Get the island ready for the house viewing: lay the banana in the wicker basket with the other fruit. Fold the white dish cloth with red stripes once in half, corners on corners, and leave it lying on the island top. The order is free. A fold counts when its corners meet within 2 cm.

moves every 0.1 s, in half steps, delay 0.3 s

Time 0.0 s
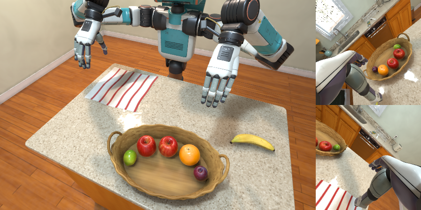C547 R439591399500600500458500409093t515490622i521603619m504605623r487605619l472601598e405580481 L539589349500600500542500591093t515510622i521397619m504395623r487394619l472398598e612588399

hold
L514510499500498500500t500496500i500503501m500504500r500504500l500502501
L534528499500496500500t500493500i500506502m500507500r500507500l500505503
R502498502 L555546497500494500500t500490500i500509503m500510500r500510500l500507504
L571560495500492500500t500489500i500510503m500511500r500510500l500506503
L579566496500490500500t500489500i500511502m500511500r500511500l501507503
L579568496500490500500t500494500i500502500m500501500r500506500
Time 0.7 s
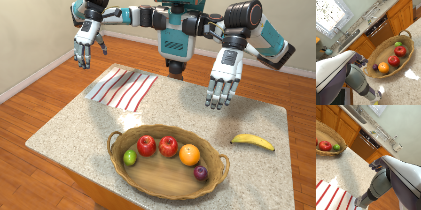C547 R439591399500600500458500409093t515490622i521603619m504605623r487605619l472601598e405580481 L546595349500600500539500592086t515503622i521402621m504402623r488402620l472403601e618591403

L579568496500490500500t501483499i500508501m500504500r500504500l500505502
L579568494500490500500t500501500i500502500r500501500l500501500
L579566496500490500500t500502500i500503501m500501500r500501500l500501501
L579566496500490500500t500495500i500506501m500503500
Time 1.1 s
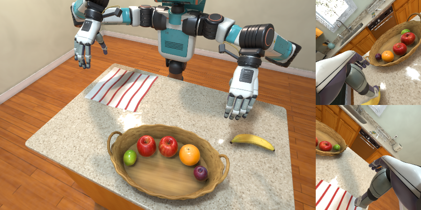C547 R439591399500600500458500409093t515490622i521603619m504605623r487605619l472601598e405580482 L561608348500600500533500594068t515493622i521410622m504409623r488411620l472410604e630594412

L579568496500490500500t500501500i500499500m500501500
L579568496500490500500
L569558495500492500500
L555544495500494500500
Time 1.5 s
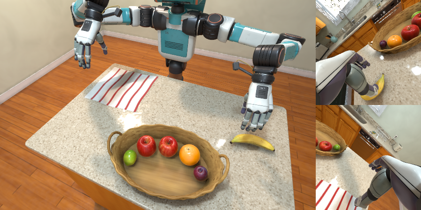C547 R439591399500600500458500409093t515490622i521603619m504605623r487605619l472601598e405580482 L579624347500600500526500597058t516488622i521417624m504413623r488412620l472411604e642594425

L532528499500496500500
L512510501
hold
L500498500
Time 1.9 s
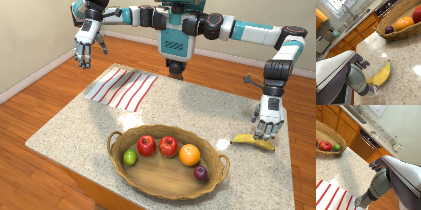C547 R439591399500600500458500409093t515490622i521603619m504605623r487605619l472601598e405580482 L593636346500600500520500598063t515491622i521413623m504413623r488412620l472411604e648591435

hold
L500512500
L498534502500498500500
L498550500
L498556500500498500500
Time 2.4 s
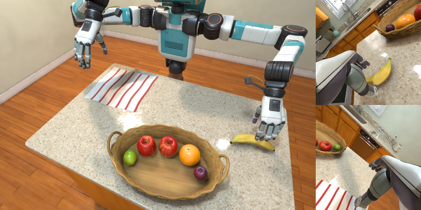C547 R439591399500600500458500409093t515490622i521603619m504605623r487605619l472601598e405580482 L594636346500600500520500598063t515491622i521413623m504413623r488412620l472411604e648590436

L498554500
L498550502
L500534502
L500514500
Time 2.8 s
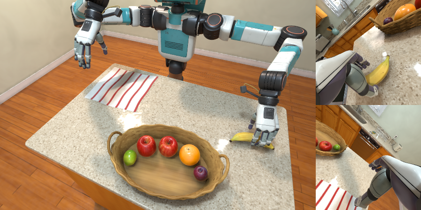C547 R439591399500600500458500409093t515490622i521603619m504605623r487605619l472601598e405580482 L593648345500600501518499598064t515492622i521413623m504413623r488412620l472411604e648591435

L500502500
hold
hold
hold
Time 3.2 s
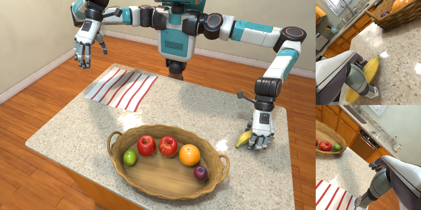C547 R439591399500600500458500409093t515490622i521603619m504605623r487605619l472601598e405580482 L593654346500600500518500598066t516493622i521412623m504413623r488412620l472411604e647593434

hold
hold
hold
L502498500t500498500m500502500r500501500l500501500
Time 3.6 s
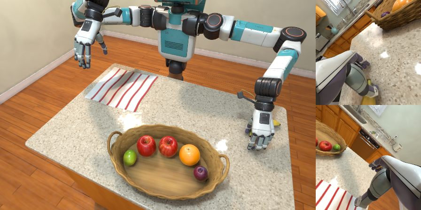C547 R439591399500600500458500409093t515490622i521603619m504605623r487605619l472601598e405580482 L593654346500600500518500598064t516492622i521413623m504413623r488412620l472411604e647593434

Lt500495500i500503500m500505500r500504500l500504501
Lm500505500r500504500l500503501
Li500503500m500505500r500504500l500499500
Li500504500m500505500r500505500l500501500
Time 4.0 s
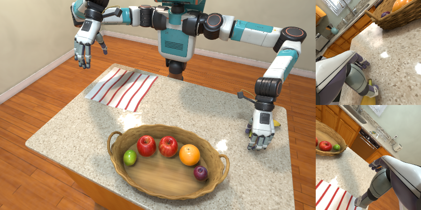C547 R439591399500600500458500409093t515490622i521603619m504605623r487605619l472601598e405580482 L593653345500600500518500598061t516490622i521413623m504415623r488413620l472413605e647592434

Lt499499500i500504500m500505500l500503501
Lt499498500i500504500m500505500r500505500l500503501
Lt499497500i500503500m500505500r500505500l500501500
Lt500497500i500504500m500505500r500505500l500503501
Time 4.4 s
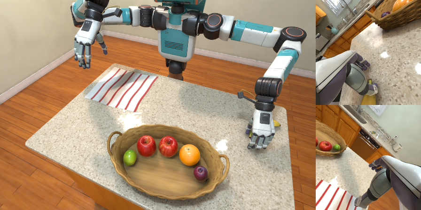C547 R439591399500600500458500409093t515490622i521603619m504605623r487605619l472601598e405580482 L593653345500600500518500598053t516487622i521418623m504421623r488418620l472414605e647592434

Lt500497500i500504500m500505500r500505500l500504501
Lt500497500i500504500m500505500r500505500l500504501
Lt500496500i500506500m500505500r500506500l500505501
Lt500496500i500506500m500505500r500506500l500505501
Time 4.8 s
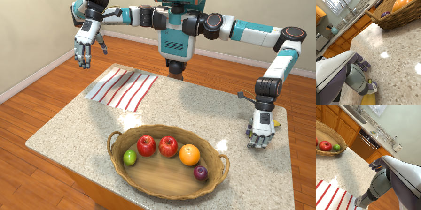C547 R439591399500600500458500409093t515490622i521603619m504605623r487605619l472601598e405580482 L593653345500600500518500598045t515485622i521422623m504427623r488424620l472418606e647592434

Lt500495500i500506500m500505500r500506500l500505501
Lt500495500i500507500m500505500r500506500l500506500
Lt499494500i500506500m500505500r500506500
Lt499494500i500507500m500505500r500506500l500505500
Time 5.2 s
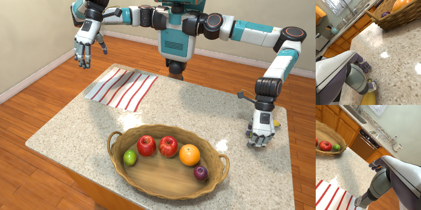C547 R439591399500600500458500409093t515490622i521603619m504605623r487605619l472601598e405580482 L593653345500600500518500598033t516480622i521430623m504434623r488432620l472425608e647592434

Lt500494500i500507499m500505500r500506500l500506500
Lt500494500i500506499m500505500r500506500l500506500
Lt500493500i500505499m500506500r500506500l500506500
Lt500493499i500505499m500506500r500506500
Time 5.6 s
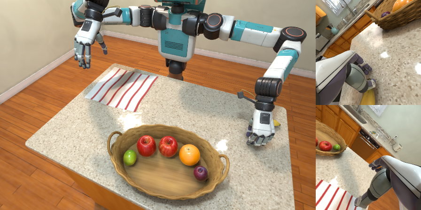C547 R439591399500600500458500409093t515490622i521603619m504605623r487605619l472601598e405580482 L593653345500600500518500598021t515474623i521437623m504440623r488439620l472430608e647592434

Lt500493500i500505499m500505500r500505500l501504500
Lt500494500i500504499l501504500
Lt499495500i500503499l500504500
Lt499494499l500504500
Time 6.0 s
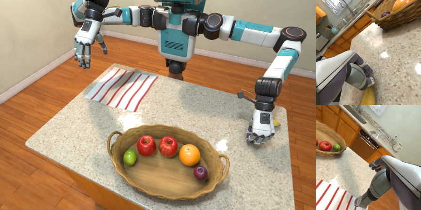C547 R439591399500600500458500409093t515490622i521603619m504605623r487605619l472601598e405580482 L593653345500600500518500598006t515466622i521444621m504447623r488447620l472437608e647592434

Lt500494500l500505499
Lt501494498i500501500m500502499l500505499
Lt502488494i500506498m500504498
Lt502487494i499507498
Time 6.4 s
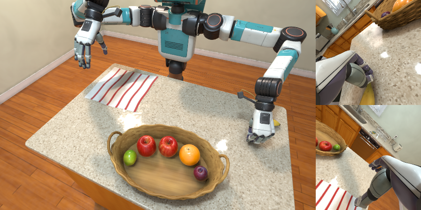C547 R439591399500600500458500409093t515490622i521603619m504605623r487605619l472601598e405580482 L593653345500600500518500598000t515460622i521448620m504449623r488449620l472442608e647592434

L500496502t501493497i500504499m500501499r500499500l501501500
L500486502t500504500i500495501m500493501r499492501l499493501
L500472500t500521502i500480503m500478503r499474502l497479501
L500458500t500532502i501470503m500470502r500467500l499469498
